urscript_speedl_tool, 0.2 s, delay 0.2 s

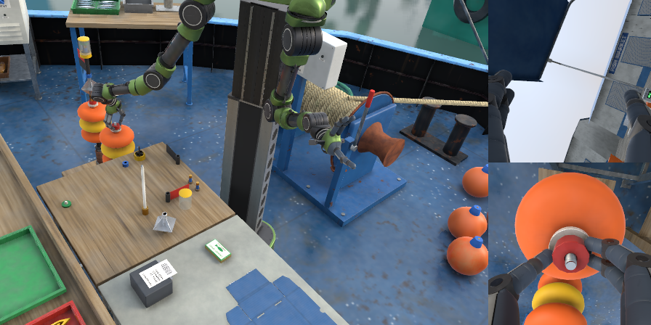R -554 1310 1859, 0 100 0, -61 0 -79, 35, tips 0 -26 145, 12 25 146, -12 26 146. L 409 746 1069, 25 -59 -77, 18 81 -56, 126, tips 0 75 145, 12 -74 147, -12 -74 147. Base. Camera 2178, 6 63 78, 100 -10 0

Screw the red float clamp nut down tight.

speedl(in_tool([0.000, 0.000, 0.000, 0.00, 0.00, 0.00]), a=5) # right
rq_move(173) # right
set_thumb([0.000, 0.000, 0.000]) # right
set_index([0.000, 0.000, 0.000]) # right
set_middle([0.000, 0.000, 0.000]) # right
speedl(in_tool([0.000, 0.000, 0.000, 0.00, 0.00, 0.00]), a=5) # left
rq_move(0) # left
set_thumb([0.000, 0.000, 0.000]) # left
set_index([0.000, 0.000, 0.000]) # left
set_middle([0.000, 0.000, 0.000]) # left
set_base([0.000, 0.000, 0.00])
